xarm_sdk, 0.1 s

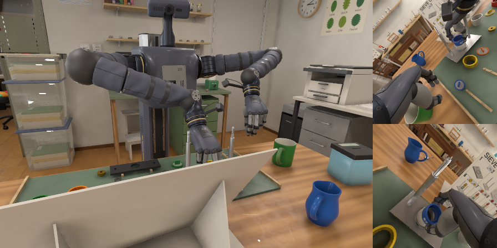R 542 -124 81, 0 0 -100, 99 -11 0, 50, tips 15 13 124, 24 78 125, 6 78 125, -10 43 56, -22 42 51. L 470 127 141, 0 -1 -100, -86 51 0, 27, tips 15 -26 124, 23 -68 125, 7 -68 125, -10 -40 66, -21 -39 60. Base. Camera 977 -500 411, -79 53 -31, 55 84 2
right.set_servo_cartesian([542.0, -123.7, 80.9, 179.9, 0.0, 83.5])
right.set_gripper_position(444)
right.move_thumb(15.2, 12.9, 124.2)
right.move_index(23.8, 78.1, 125.2)
right.move_middle(6.0, 77.9, 125.3)
right.move_ring(-9.9, 42.8, 56.3)
right.move_little(-21.9, 41.9, 51.0)
left.set_servo_cartesian([469.8, 127.2, 140.6, -179.9, -0.3, -120.7])
left.set_gripper_position(238)
left.move_thumb(14.7, -26.0, 123.9)
left.move_index(23.5, -68.0, 125.4)
left.move_middle(6.6, -67.8, 125.3)
left.move_ring(-9.8, -40.0, 65.9)
left.move_little(-20.9, -39.3, 59.6)
base.move(0.0, 0.0, 0.0)

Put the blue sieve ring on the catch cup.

right.set_servo_cartesian([542.5, -123.1, 76.8, 179.9, 0.0, 83.6])
right.set_gripper_position(312)
right.move_thumb(15.7, 21.9, 123.4)
right.move_index(22.9, 73.3, 124.5)
right.move_middle(6.0, 75.1, 125.1)
right.move_ring(-10.2, 43.0, 56.1)
right.move_little(-21.8, 41.5, 51.5)
left.set_servo_cartesian([470.1, 127.3, 142.0, -179.8, -0.4, -120.7])
left.set_gripper_position(239)
left.move_thumb(14.8, -25.8, 123.9)
left.move_index(23.6, -68.7, 125.0)
left.move_middle(6.6, -67.7, 125.3)
left.move_ring(-9.9, -39.9, 65.9)
left.move_little(-21.5, -39.4, 59.4)
base.move(0.1, 0.1, 0.0)
